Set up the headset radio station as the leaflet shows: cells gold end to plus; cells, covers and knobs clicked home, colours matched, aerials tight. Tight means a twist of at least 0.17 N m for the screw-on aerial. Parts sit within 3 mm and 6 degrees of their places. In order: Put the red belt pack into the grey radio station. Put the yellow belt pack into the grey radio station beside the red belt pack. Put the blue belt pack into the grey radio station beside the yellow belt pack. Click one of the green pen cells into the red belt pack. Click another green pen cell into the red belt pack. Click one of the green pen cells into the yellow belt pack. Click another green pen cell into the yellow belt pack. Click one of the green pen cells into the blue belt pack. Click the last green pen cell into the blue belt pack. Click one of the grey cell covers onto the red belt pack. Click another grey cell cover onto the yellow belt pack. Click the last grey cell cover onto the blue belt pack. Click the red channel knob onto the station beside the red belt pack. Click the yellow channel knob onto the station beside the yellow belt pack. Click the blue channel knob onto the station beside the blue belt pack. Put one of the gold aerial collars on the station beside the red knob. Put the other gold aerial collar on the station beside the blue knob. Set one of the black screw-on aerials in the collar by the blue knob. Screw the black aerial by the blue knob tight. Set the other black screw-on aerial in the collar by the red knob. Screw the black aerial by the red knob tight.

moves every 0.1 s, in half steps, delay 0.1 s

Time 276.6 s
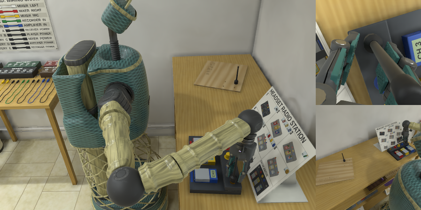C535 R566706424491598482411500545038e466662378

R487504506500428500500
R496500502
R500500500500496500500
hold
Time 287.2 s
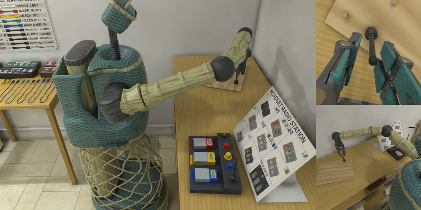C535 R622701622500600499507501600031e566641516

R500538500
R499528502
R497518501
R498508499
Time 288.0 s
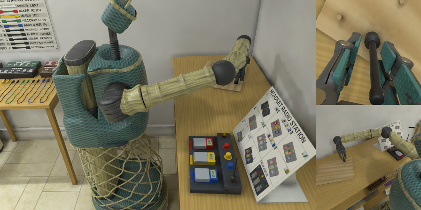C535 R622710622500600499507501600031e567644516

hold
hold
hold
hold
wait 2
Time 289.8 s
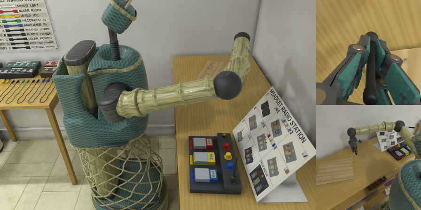C535 R606692583501600500421501562008e562638472

R458494393498406503500e470524392
R456494392499404502500e464524394
R455494393499406502500e459524398
R457494394497406501500e456526401
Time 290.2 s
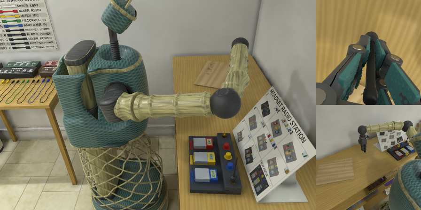C535 R597691560501600501400501497008e554643448

R458494393497404501500e452532403
R456494392498404503500e446532405
R456494392498406503500e440526408
R457494394499408502500e437528413
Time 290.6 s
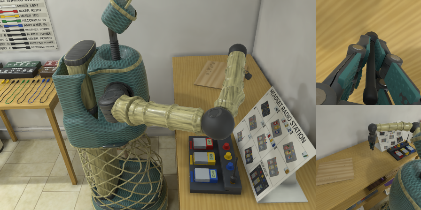C535 R588689537500600500426501432008e542650427

R457494394499406502500e432528414
R457494394499406502500e429528420
R457494394499406502500e423528421
R458494397496408502500e424526428
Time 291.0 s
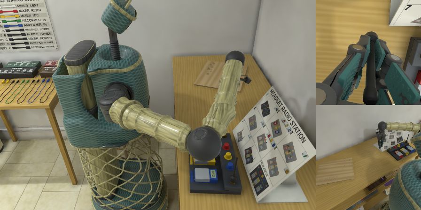C535 R579688514500600501487501401008e527656408

R459498398496414502500e413502431
R460500401499422502500e404496433
R461504411499442502500e415508444
R468510426499464502500e431520456
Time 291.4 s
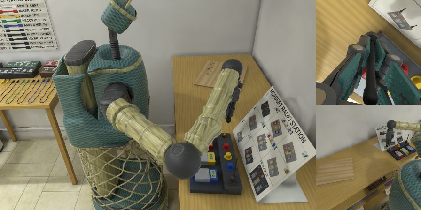C535 R570688493500600500542500409008e508658394

R480518447499482502500e449522468
R488524468
R495518485
hold
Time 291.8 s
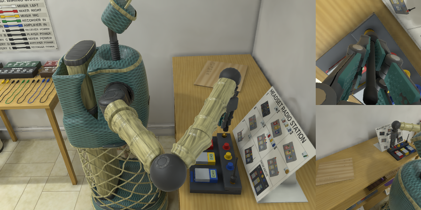C535 R567692484499600500549500413008e500661389

hold
R499498502
hold
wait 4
R500510504
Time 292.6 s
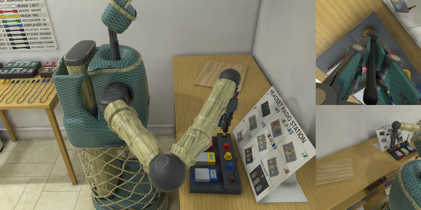C535 R567692484499600500549500413008e500661389

R499522506502498501500
R499522506
R499516502502500501500
R499512502
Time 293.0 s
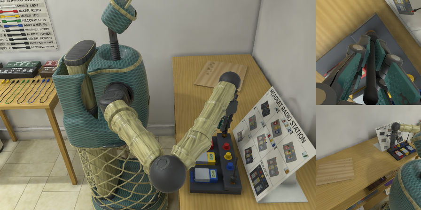C535 R567696485498600501549501413008e500662389

R499512502
hold
hold
R499504506500540500500e502502501
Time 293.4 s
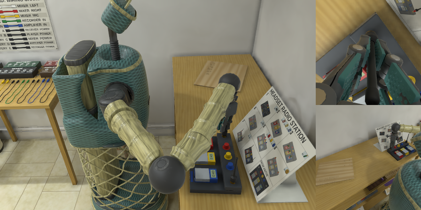C535 R567698485499600501549501413008e499663389

R496504511500582500500
R496504514500598500500e503496502
R499504513502600501500e503498502
R503504515502600501500e505490503
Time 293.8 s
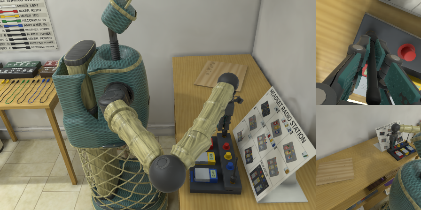C535 R566698487500600501485501401008e500662389

R504504514502600501500e505492503
R506504513503600499500e506492506
R508504514503602499500e505494503
R510504510503602499500e506488506
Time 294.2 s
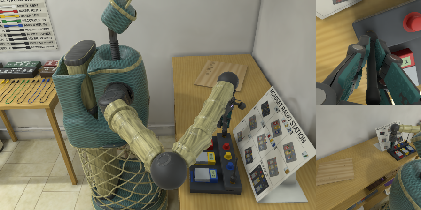C535 R568698489501600501422501438008e501659390

R511504509503604499500e506490506
R512504507503604499500e506492506
R513504505503604499500e503494502
R514504504501604498500e502490501
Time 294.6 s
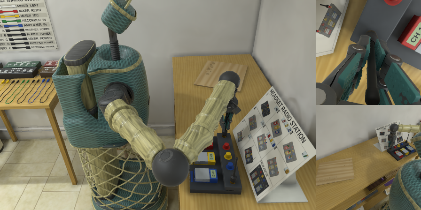C535 R570698490501600501401501510008e503657391

R513504501501604498500e502490504
R513504498501604498500e501492503
R512504495501604498500e499492502
R510504494501604498500e499492502
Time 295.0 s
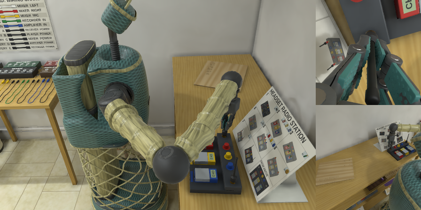C535 R572698489501600499436501576008e503654392

R508504493499606497500e499492502
R507504492499604497500e496492500
R505504491499604497500e494492499
R502504492499604497500e494492499
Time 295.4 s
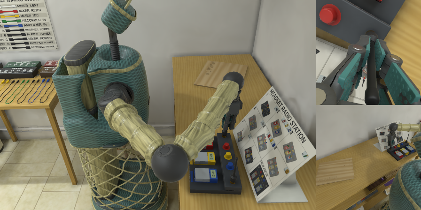C535 R573698486500600498508502600008e502653392

R501504491499604497500e492494498
R498504492501606498500e489494496
R495504493500606500500
R494504494500606500500e489492496
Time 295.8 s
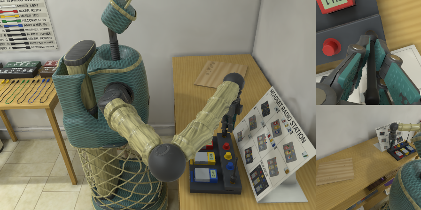C535 R572698484499600499575501566008e499651391

R491504495498606499500e490496497
R490504497500604500500e490498497
R491504499500606500500e490494497
R490504501500594500500e493490500
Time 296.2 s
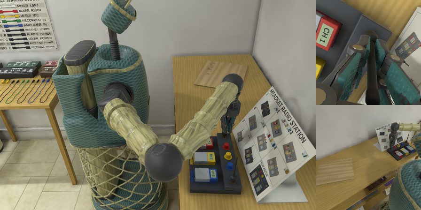C535 R569698484499600500600501494008e497650390

R495504501499558502500e497494501
R499504502
R502504501500504500500
hold
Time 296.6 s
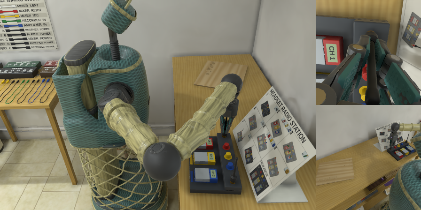C535 R569698484498600500595501469008e496649390

hold
R505504499499458502513
R512504500499414502500e512510503
R512502503500400500500e512512503
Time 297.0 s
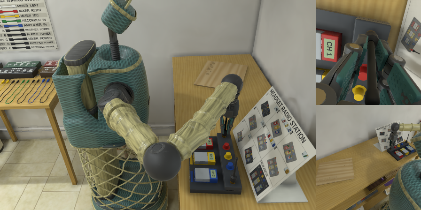C535 R570698483498600499600502500022e497650390

R511500504500398500500e513506505
R510498506498396499500e513506505
R508500509498396499500e513508505
R508500509500398500500e511508504
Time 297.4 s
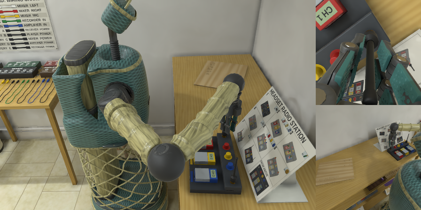C535 R572699485500600498572502570022e500651391

R506498510500400500500e510506503
R505500512500398500500e510508503
R502502513500396500500e508510502
R499500513500394500500e506508501
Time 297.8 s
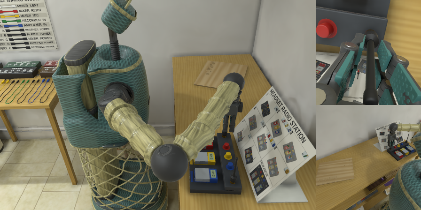C535 R573699487501600499502501600022e502653392

R497498512500394500500e506508501
R495500513500392500500e506512501
R493500512500394500500e503510499
R491500508500396500500e502508501
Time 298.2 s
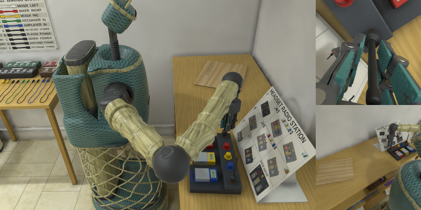C535 R572699489502600500430501571022e503655392

R489500507500398500500e498510496
R490500506500398500500e498512496
R489500503498398499500e496512495
R487500502500398500500e497510498
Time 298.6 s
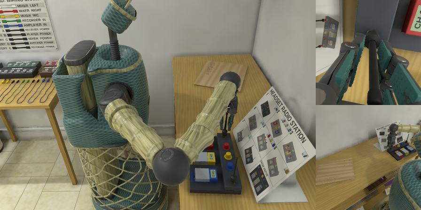C535 R570699490502600501400502503022e502657391

R487498499500396500500e493508496
R489498496500398500500e491512492
R490500494500398500500e493510496
R492500493500398500500e495510497
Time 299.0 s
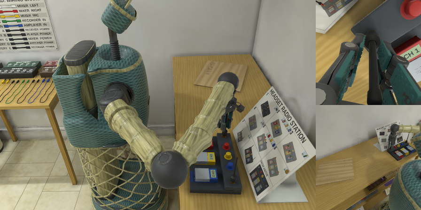C535 R567698489500600502427502432022e501659390

R493500492500398500500e495512497
R494500490500398500500e495512497
R497500489498400499500e497510498
R500500488498400499500e498510499
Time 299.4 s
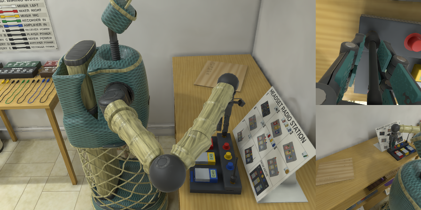C535 R566699487499600502494502400022e500662389

R503500490499402502500e499510497
R505498491499402502500e501508498
R505500491500412500479e502508501
R502500497500448500500
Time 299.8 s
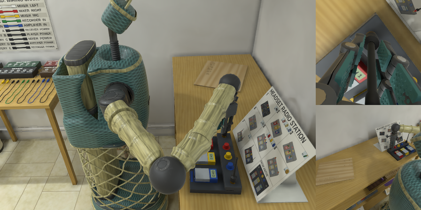C535 R567698485498600501561502421021e500664389

R500500500500482500500
hold
hold
hold
R497498505500542500500
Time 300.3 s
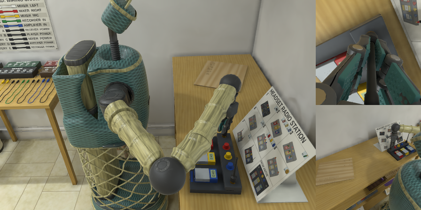C535 R567699485498600501567502426008e500664389

R494498510500586500500e501492503
R495498513500602500500e500494500
R496498514500600500500e502492501
R498498515500602500500e503490502
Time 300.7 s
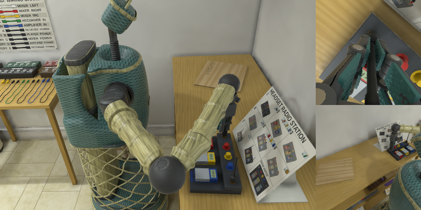C535 R567699486499600501514501401009e500662389

R501498514500602500500e505492503
R504500514501602498500e503492502
R505500515501602498500e503488502
R509498512503602499500e506486506
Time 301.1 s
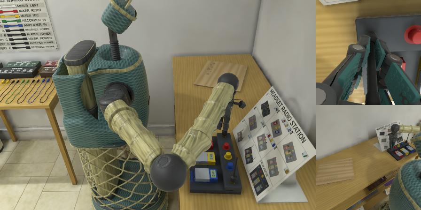C535 R567699488500600501441501419009e501660390

R510498510503600499500e508490507
R511498509501602498500e505490503
R512498507501602498500e508490507
R513498505501602498500e508490507
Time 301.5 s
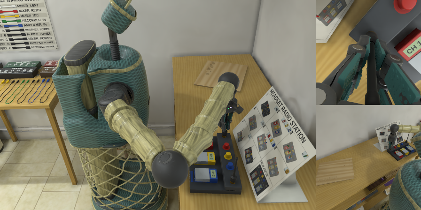C535 R569699490501600501402501483008e502658391

R514498504501602498500e506488506
R513498501501604498500e502486504
R513498498501606498500e501488503
R512498495501606498500e499490502
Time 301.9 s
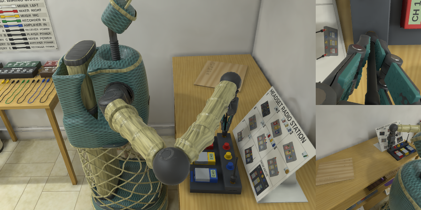C535 R571699489501600500418501557008e503655392

R510498494499606497500e498494499
R507498492499608497500e497490501
R505500491500608500500e494488499
R503500490500606500500e494490499
